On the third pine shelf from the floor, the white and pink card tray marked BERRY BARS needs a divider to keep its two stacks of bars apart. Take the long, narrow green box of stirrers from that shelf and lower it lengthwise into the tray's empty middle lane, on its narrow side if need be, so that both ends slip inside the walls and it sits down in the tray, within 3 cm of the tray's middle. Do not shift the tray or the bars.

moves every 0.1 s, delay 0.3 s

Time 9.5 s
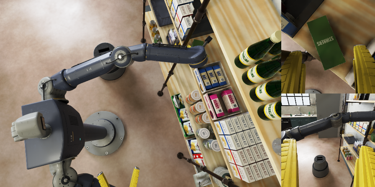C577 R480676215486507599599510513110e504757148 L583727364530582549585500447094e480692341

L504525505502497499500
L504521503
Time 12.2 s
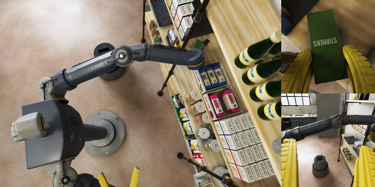C577 R480676215486507599599510513110e504757148 L584735365531582548585498448058e481696344

hold
hold
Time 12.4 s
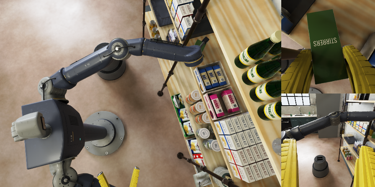C577 R480676215486507599599510513110e504757149 L581729362535584541582495442058e477690350

L491488490496506499500
R500500501500500500460 L483478480492512499500
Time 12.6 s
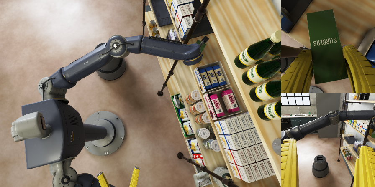C577 R480676215486507599599510513110e504757148 L580728361535585540581494441058e475689353

R503501505500500498460 L477474476489515499500
R509503511500499496460 L479481477488515500500
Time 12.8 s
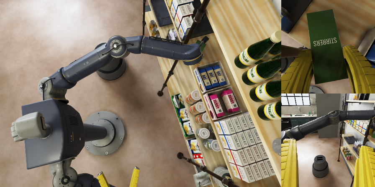C577 R480676215486507599599510513110e504757148 L580728361535585539580494441058e475689352

R520507521501498493500 L482489478488515500500
R526509531502497490465 L482491479488515500500
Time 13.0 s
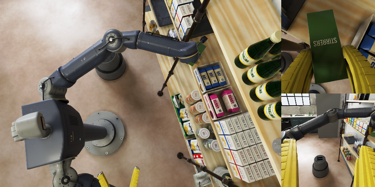C577 R480676215486507599599510513110e504757149 L576723356540587530574489433058e471685358

R531511536502497489500e506512524 L481492479488516500500
R533511537502497488500e506511525 L482493479488516500500
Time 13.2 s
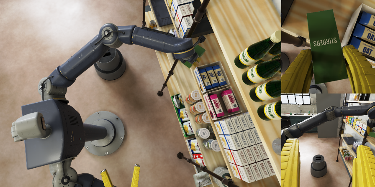C577 R483677218486507599599506514097e505757149 L572720351542589518566483427058e467683364

R533511538502497487500e505509523 L481493479488516500500
R533512538502497487500e505506522 L481492478488516500500
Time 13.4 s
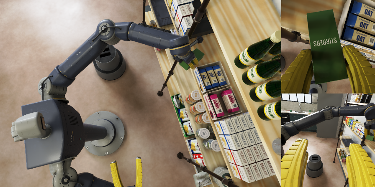C577 R488679225484507598599498517072e506760153 L568718347544590507558477422058e463684370

R533512538502498488500e505505521 L480492478488516500500
R533511538502498488500e505502521 L480493478488516500500
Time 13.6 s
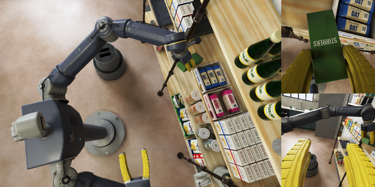C577 R495682232482507598598489519069e507762159 L564716343544590494549471418058e461685374

R534511539502498487500e506500522 L479492478488516499500
R535512539502497487500e506498522 L479492478488515499500
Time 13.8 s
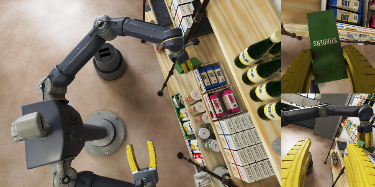C577 R502684240480508598596480522069e508763163 L560715338543589482540464416058e459687378

R535512539502497487500e506496522 L478491477488515500500
R534511538502498487500e506494522 L478491477488516500500
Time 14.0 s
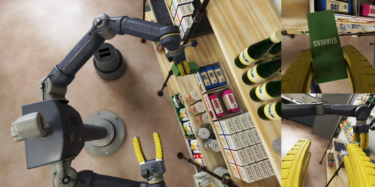C577 R509686248478508597593472523069e509764168 L556713334540587471530457415058e457689381

R533511538501498487500e506492523 L478491477488516500500
R533511538501498487500 L478491477488516500500
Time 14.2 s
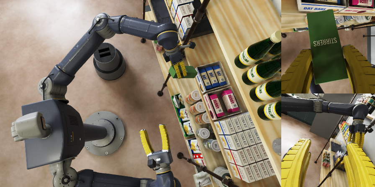C577 R516689257476509597589463525069e510764173 L552712329537584460521450416058e455692384

R534512538502498487500 L477492477488516500500
R534511537502498487500 L477491476488516500500
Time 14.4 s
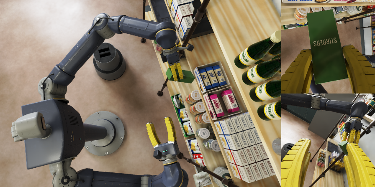C577 R523691264475510596585454527069e511763177 L547710324532580449512443418058e455694385

R533511537502498488500 L478491478488515500500
R531509535502498489500 L480492480489514500500
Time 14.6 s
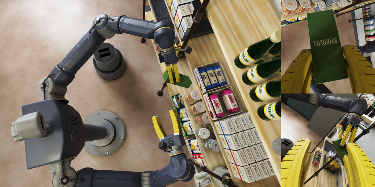C577 R530694272474511596579446528069e513761182 L543708320526575440503437422058e455697387

R524508526501499491500 L485494485491511500500
R515504516500500494500 L490496490494508500500
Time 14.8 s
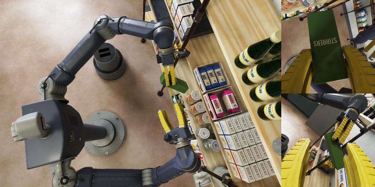C577 R537696280472512595574439529069e514758187 L538706315519570431494431428058e455699388

R507502507 L495498494
hold
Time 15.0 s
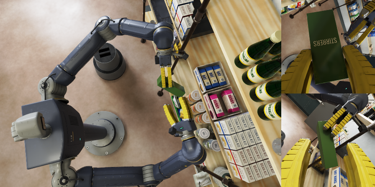C577 R543698287471513595568433530069e515755192 L534705311512565425488426434058e455702388

hold
hold
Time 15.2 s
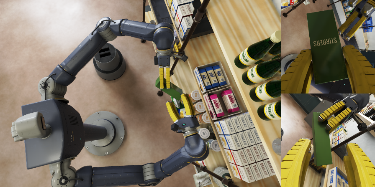C577 R545699290471514595566431530069e516752194 L532704309509562422485424437058e456704388

hold
hold
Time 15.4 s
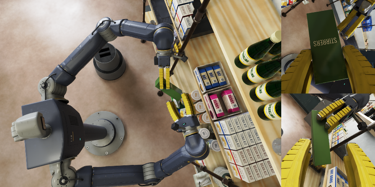C577 R546699290472514595566431530069e516752195 L532704309509562422485424437058e456704387

hold
L500500499
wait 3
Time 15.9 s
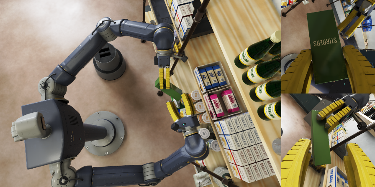C577 R546699290472514595566431530069e516752195 L532704309509562422485424437058e456704387

R497501502501501500500e498506504
R494504504501502499500e497511505
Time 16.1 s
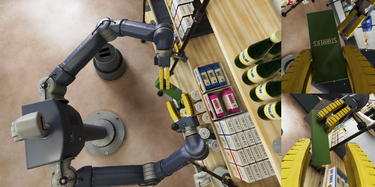C577 R546699290472514595566431530069e516752195 L532704309509562422485424437058e456704387

R491507509501503499500
R489509512501504499500
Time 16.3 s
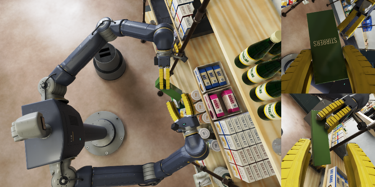C577 R546699290472514595566431530069e516752195 L532704309509562422485424437058e456704387

R489510514
R491508514
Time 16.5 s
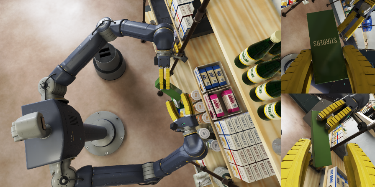C577 R544700291474514595566430528069e516755196 L532704309509562422485424437058e456704387

R494505511
R495503507
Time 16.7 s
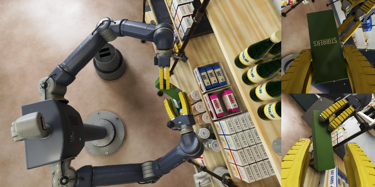C577 R542702293476513596566430526069e515758197 L532704309509562422485424437058e456704387

hold
hold
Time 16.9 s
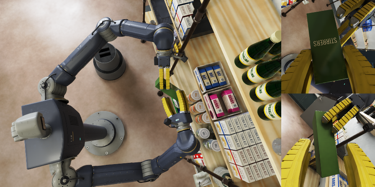C577 R540703296477513596566430525069e514760198 L532704309509562422485424437058e456704387

hold
R500500500500501500460
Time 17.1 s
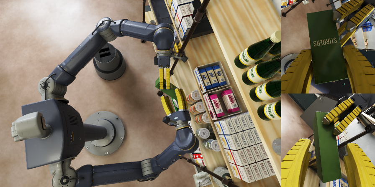C577 R539704298477513596566430525069e514761199 L532704309509562422485424437058e456704387

R500500500500501500460
R500500500500500500460
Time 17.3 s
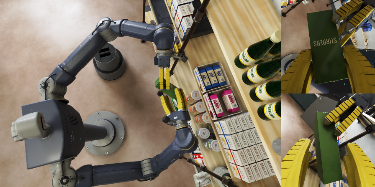C577 R539704298477513596566430525069e514761199 L532704309509562422485424437058e456704387

hold
hold
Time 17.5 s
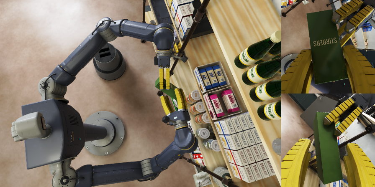C577 R539704298478513597566430525069e514761199 L532704309509562422485424437058e456704387

R500500500500500500461
hold
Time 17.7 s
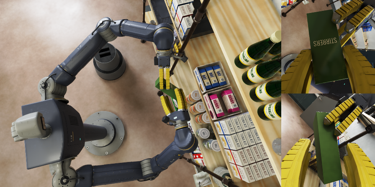C577 R539704298477513597566430525068e513761199 L532704309509562422485424437058e456704387

hold
hold
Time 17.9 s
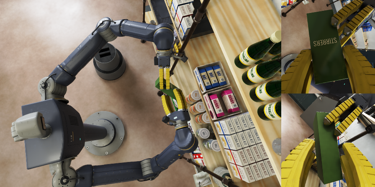C577 R539704298477513597566430525047e514761199 L532704309508562422485424437058e456704387

hold
hold
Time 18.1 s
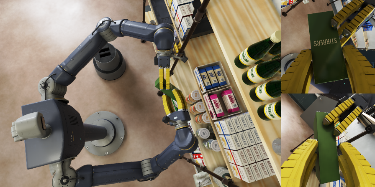C577 R539704298477513596566430525041e514761199 L532704309508563423485424437058e457704387

hold
L500499500498500500520
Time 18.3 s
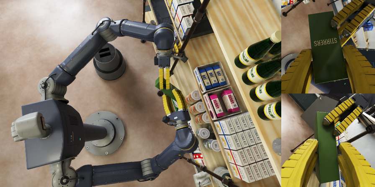C577 R539704298477514596566430526040e514761199 L532704309508563423485424436058e457704387

hold
hold
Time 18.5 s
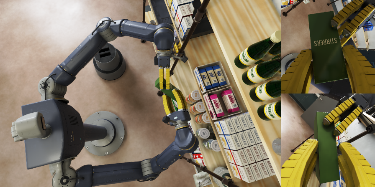C577 R539704298477514596566430526040e514760199 L532704309508563423485424436058e457704387

hold
hold
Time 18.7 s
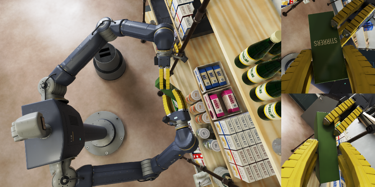C577 R539704298477514596566430526040e514760199 L532704309508563423484424437059e457704387

hold
hold
